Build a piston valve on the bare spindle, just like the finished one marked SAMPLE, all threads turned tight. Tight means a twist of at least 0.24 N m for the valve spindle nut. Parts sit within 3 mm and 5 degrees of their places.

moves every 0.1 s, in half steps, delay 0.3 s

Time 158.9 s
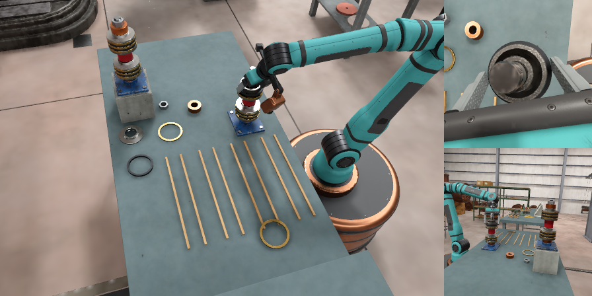C552 R535728502473587542584500554098

hold
R502498499500500500513
hold
hold
hold
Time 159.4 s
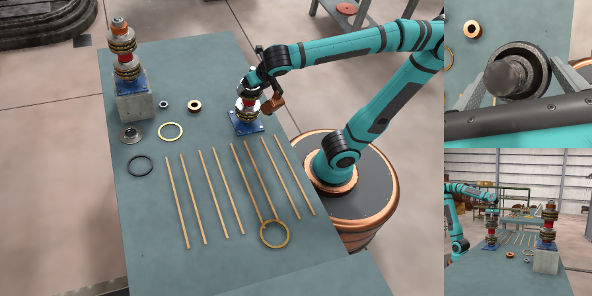C552 R535729502473587542584500554098

R506486495
R513466485
R521444467
R528428444500500500500
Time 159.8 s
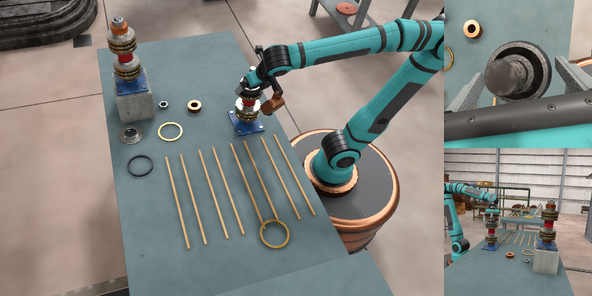C552 R535729502473587542584500554110

R525440416499502498500
R515472392499504498500
R493510383498506496500
R466542387496508497500
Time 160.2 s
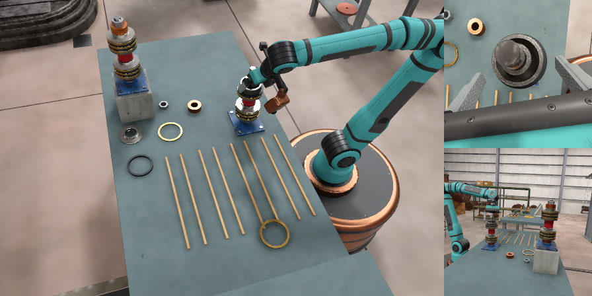C552 R538721496473587542584500554110

R435560405496508497500
R411570426495510498500
R395574447495510498500
R387576462495510498500
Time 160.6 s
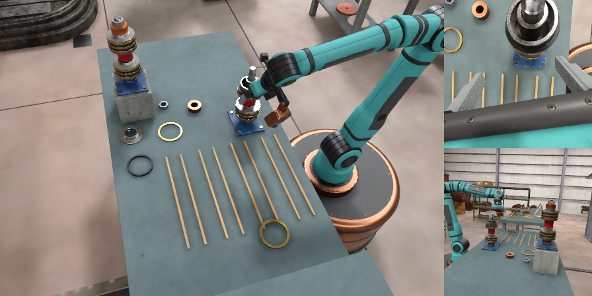C552 R536722478475587542586500551110

R384574473495510498500
R382574478495510498500
R381574486495510498500
R380572493495510498500
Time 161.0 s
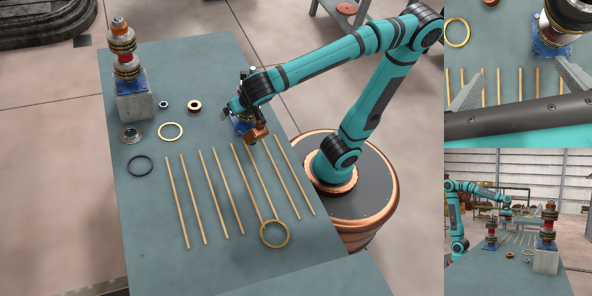C552 R519734470479589541589500546110

R380570502495510498500
R378570512496510500500
R380568524496510500500
R383566534496510500500
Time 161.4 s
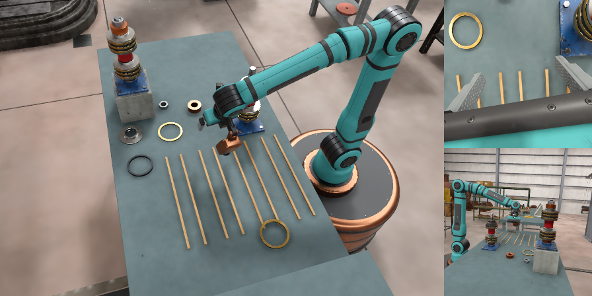C552 R500746467483590540591499541110

R386562546496510500500
R390560553497510499500
R398554555497508499500
R409548555
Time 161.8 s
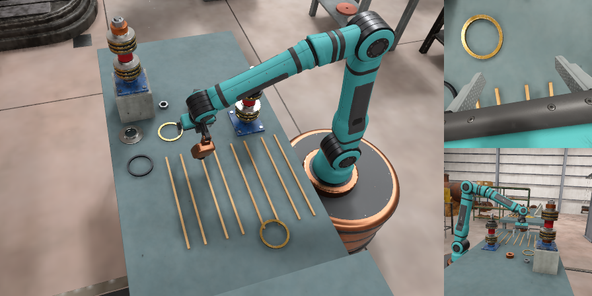C552 R481757471486591538594499535110

R424538549498502501500
R439530544
R456520533
R474512520
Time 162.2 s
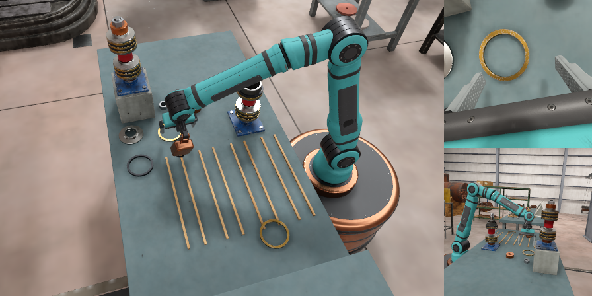C552 R465766480489592537595499531110

hold
hold
hold
hold
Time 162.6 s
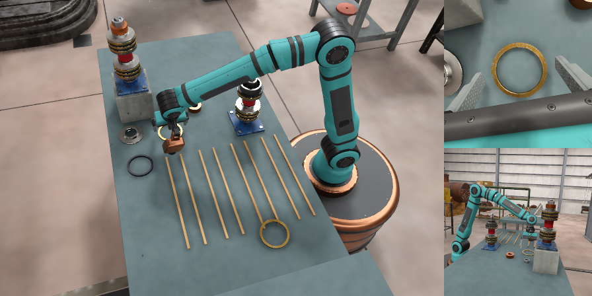C552 R458770485488592537595500531110

R502506499500502500500
R502514499
R502520499501502502500
R502522499
R502522499
R502522499
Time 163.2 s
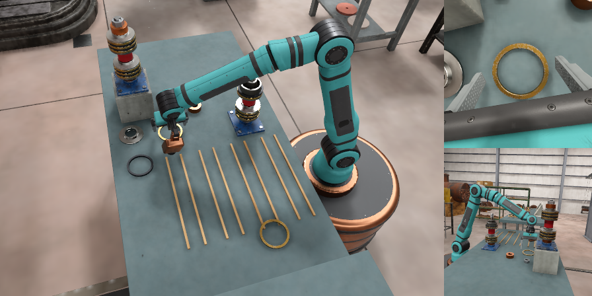C552 R457771485489592537595500531110

R502516499
hold
hold
hold
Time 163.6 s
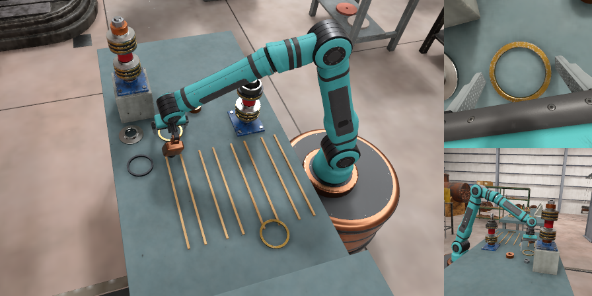C552 R457775485488592538595500530110

R503498501500500500474
hold
hold
hold
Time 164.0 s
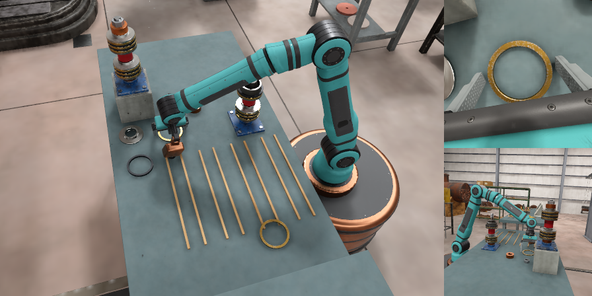C552 R457776485488592537595500530110

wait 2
R502494499
R504470500
R507442501
R517404503500502500500
R528378506500504500500
R538362508503506501500
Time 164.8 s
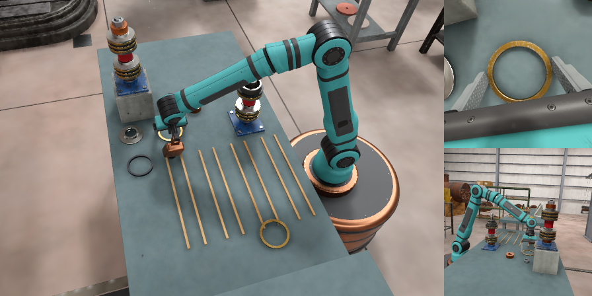C552 R457775485488592538595500530100

R545354509504508500500
R550354511505508502500
R551354513505510502500
R554356513505510502500
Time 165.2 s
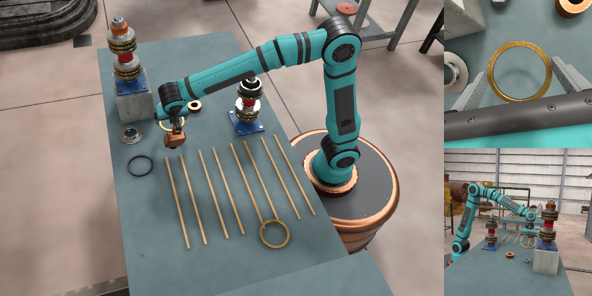C552 R461759486488592538596500529100

R555356513504512500500
R560356513504512500500
R563356513504512500500
R568360515507510501500
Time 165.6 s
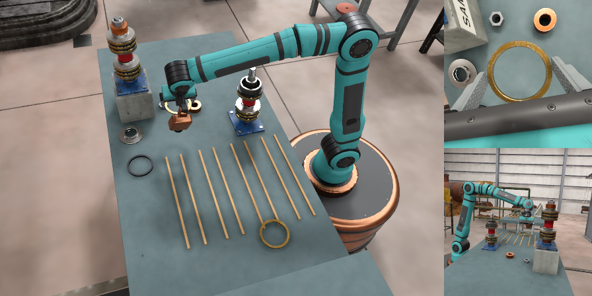C552 R468736488490591540597500524100

R575366516507510501500
R590384520507510501500
R608404524504512500500
R626436529504512500500
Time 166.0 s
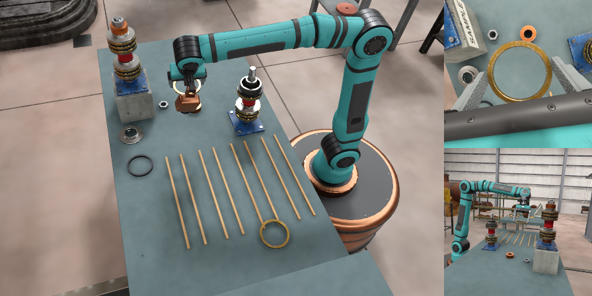C552 R478714490492590543598500518100

R640464533504512500500
R647484534504510500500
R651494534504510500500
R650498532504508500500
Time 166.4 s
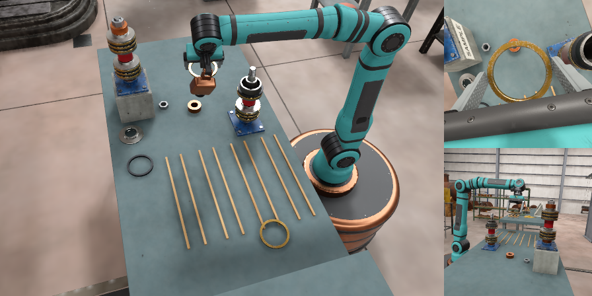C552 R493698493494589546599500512100

R648506531504508500500
R625530527
R600558522
R563582513
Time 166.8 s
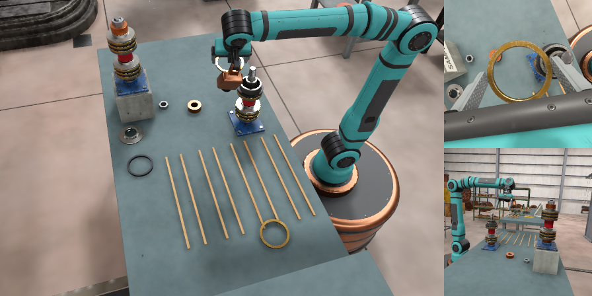C552 R517696498496587549600500507100

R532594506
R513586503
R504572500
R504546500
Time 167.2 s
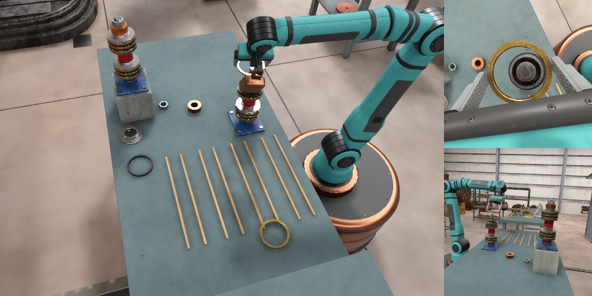C552 R534704502497586550600500505100

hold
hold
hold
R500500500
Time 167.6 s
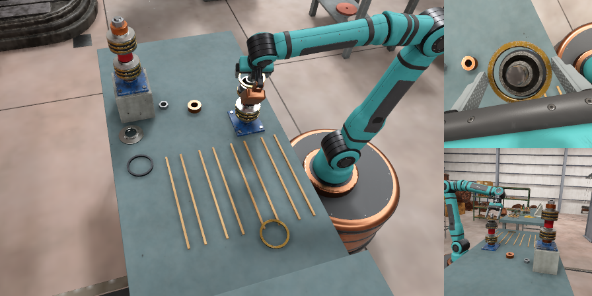C552 R535716502498586550600500505100

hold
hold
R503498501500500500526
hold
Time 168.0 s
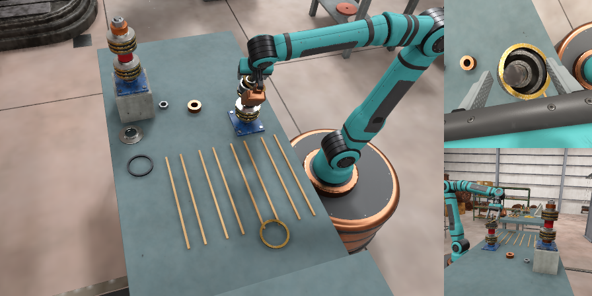C552 R536717502498587550600500505084

hold
hold
R503498501500504500500
R503498501498512501500
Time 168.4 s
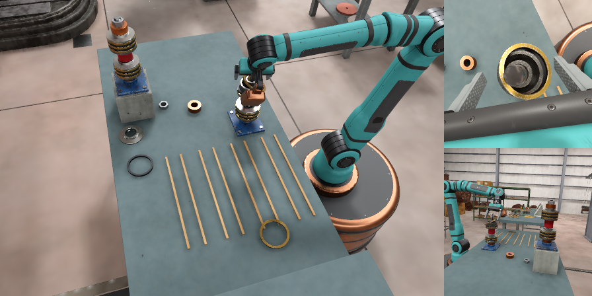C552 R536718502498587550600500505110

R503498501496524502500
R504498503495534503500
R504498504495542503500
R506500504494546501500
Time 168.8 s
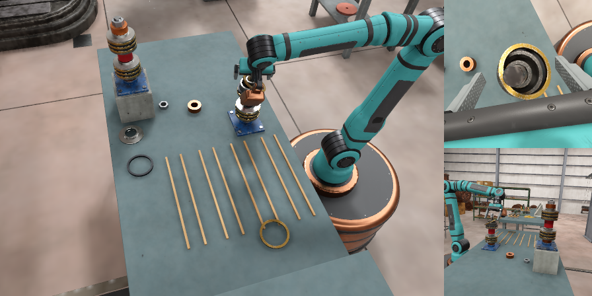C552 R536718502499587550600500502110

R506500504494548501500
R505500502495548503500
R508498503495550503500
R507498501496550504500
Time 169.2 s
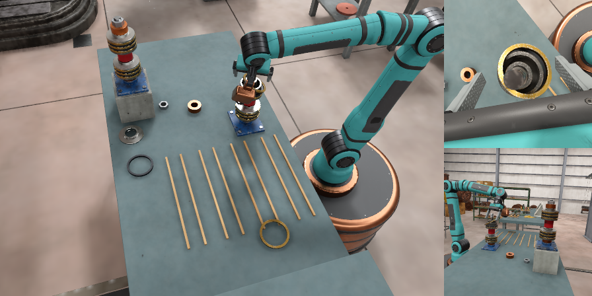C552 R536718503509588546598501479110

R507500501496548504500
R507500501496548504500
R509500500496548504500
R509500500496548504500
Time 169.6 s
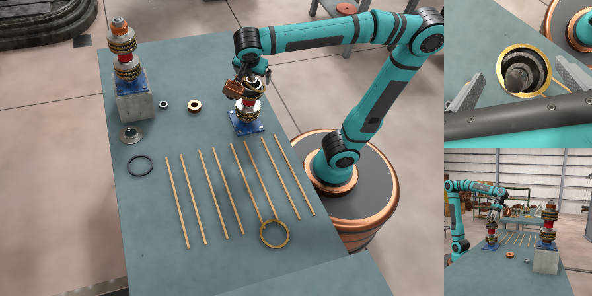C552 R537718503519590539588502453110

R509500500496548504500
R508500498496548506500
R510498497496548506500
R509500496496548506500
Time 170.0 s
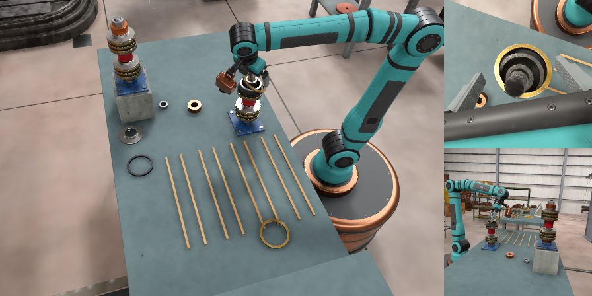C552 R538718503526591531573502432110

R509498496498548505500
R509500496498550505500
R507502496498544505500
R505512497500530504500
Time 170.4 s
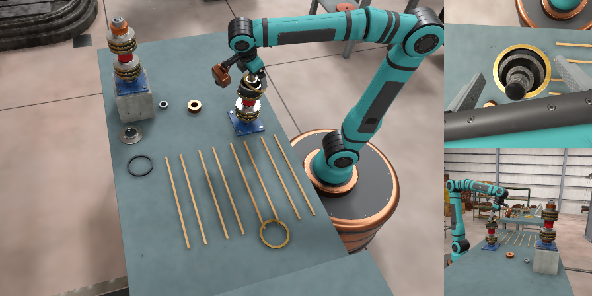C552 R539718503530593522552503415110

R504518498
R504524498501506502500
R503522501
R503518501
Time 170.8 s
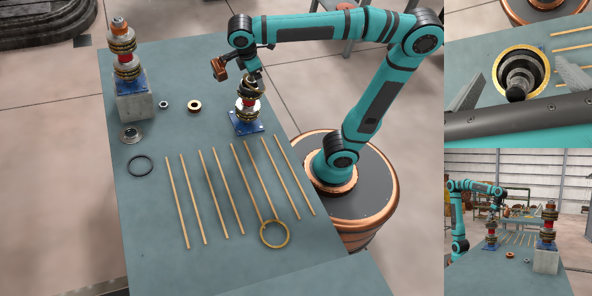C552 R540720502532594514532504405110

R502512499
R502508499
hold
hold
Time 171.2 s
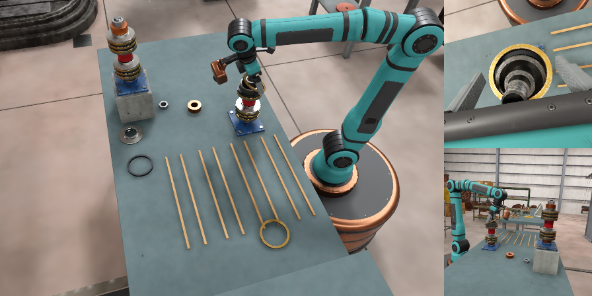C552 R540723502532594514530504405110

hold
R503498501500500500474
hold
hold
hold
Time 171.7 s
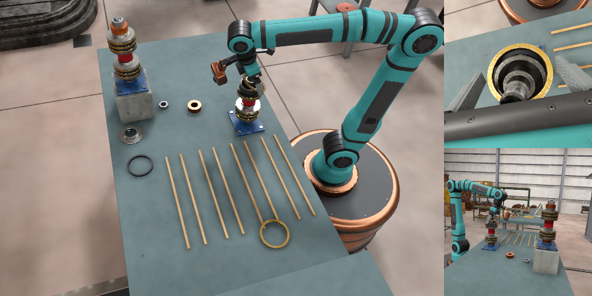C552 R540724502532594514530504405110

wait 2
R502496499
R502488499
R500476500497498499500
R497462499498496496500
R495452498497494495500
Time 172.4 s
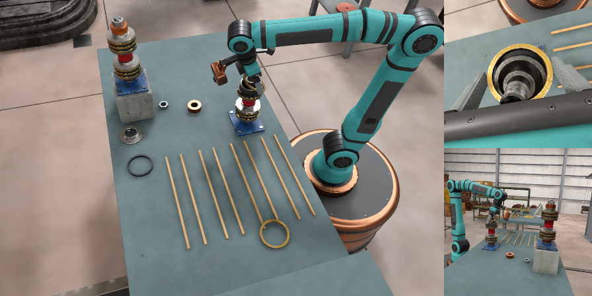C552 R540724502532594514530504405100

R492452497500490491500
R491458496499486489500
R488468495501482488500
R484480495502482486500
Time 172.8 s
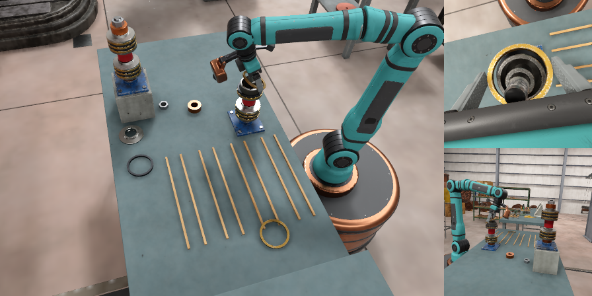C552 R539720502533594514532503405100

R487492496503482487500
R489502496504486489500
R495504498504490494500
hold
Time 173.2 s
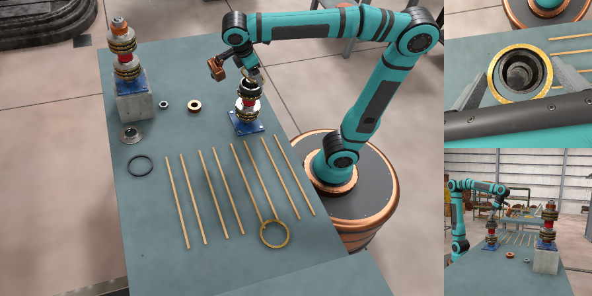C552 R537714501537591517540500408100

hold
hold
R501506497
R501514497500498500500
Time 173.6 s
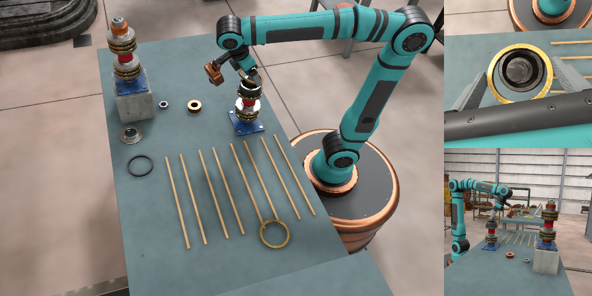C552 R536715501540589521546500411100

R501522497
R502524499
R504524500
R503522501
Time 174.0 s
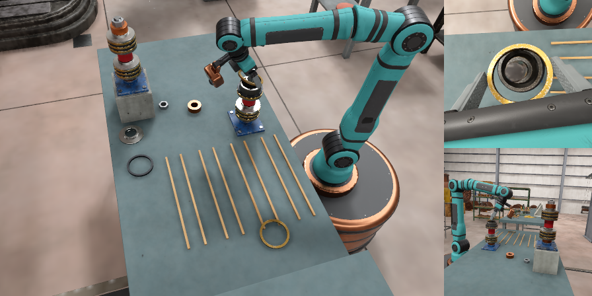C552 R535716501540589521547500412100

R502518499
R502514499
R502508499
hold
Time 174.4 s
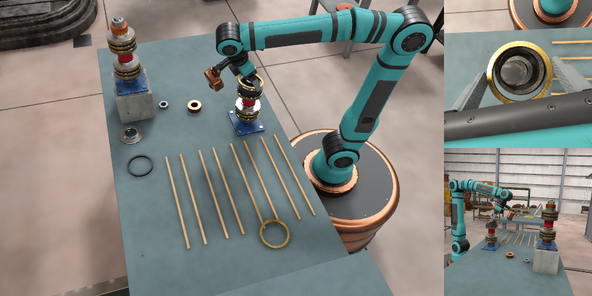C552 R536721501540589521547500412100

hold
hold
R505496502
R509496504499502498500
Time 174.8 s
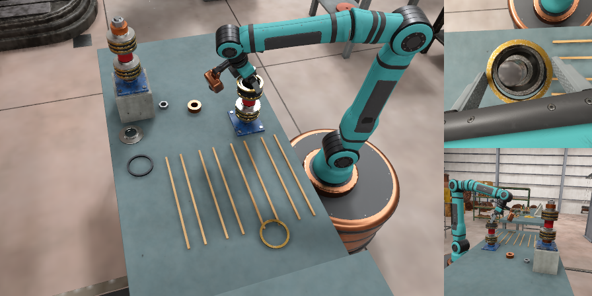C552 R535722501540589521547500412100

R511502504
R508508503
R504518500502500499500
R503524501502500499500
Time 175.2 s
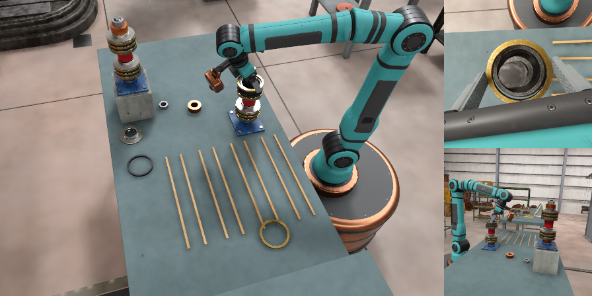C552 R536722501540589521547500412100

R502526499
R502522499501500497500
R502514499
hold
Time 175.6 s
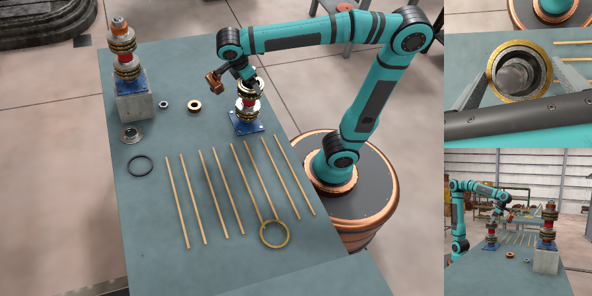C552 R537725501541589521546500411100

hold
hold
R502498499500500500510
hold
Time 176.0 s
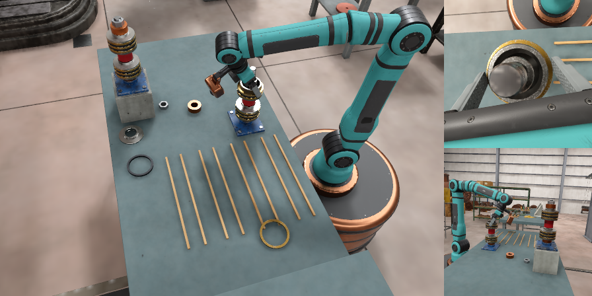C552 R537728501542588522546500411100

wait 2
R500494500
R491476496
R476454487
R450444471499498503500
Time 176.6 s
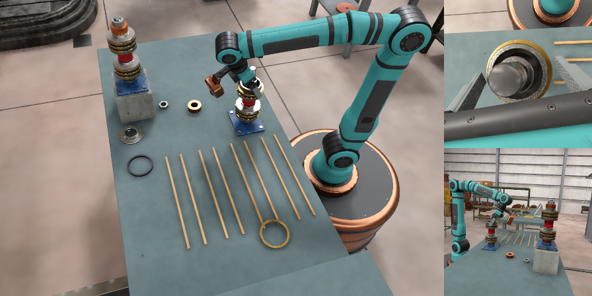C552 R537728501542588522546500411110

R427452456498496505500
R407488444495490512500
R394524435491484518500
R390552432485478523500
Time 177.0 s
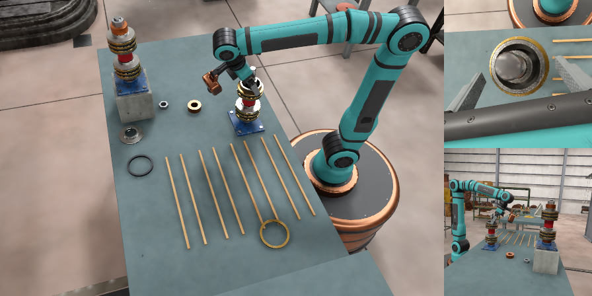C552 R533723500542588522547500412110

R390564432480472528500
R389570430477468530500
R389574430477466530500
R386572427479464526500
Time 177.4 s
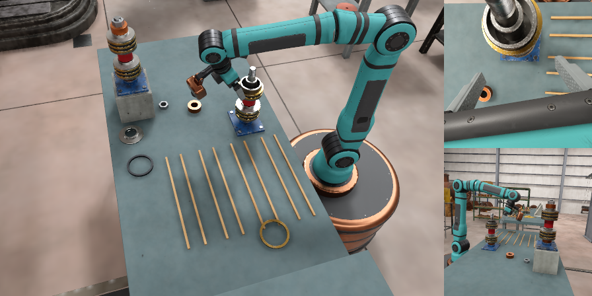C552 R517724490533592521553500415110

R385570426481464521500
R385566426487462513500
R383564427493462508500
R384562428499462503500
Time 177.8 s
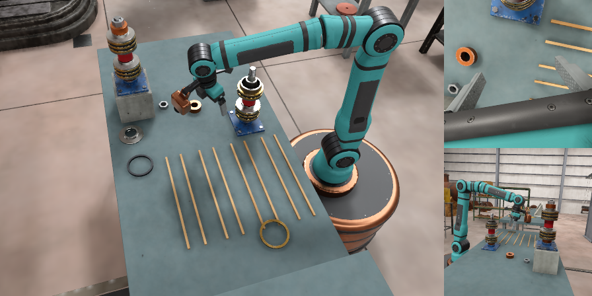C552 R499735480516598514567500426110

R385560430505464497500
R387560431514464493500
R389560435521464489500
R393556437530464487500
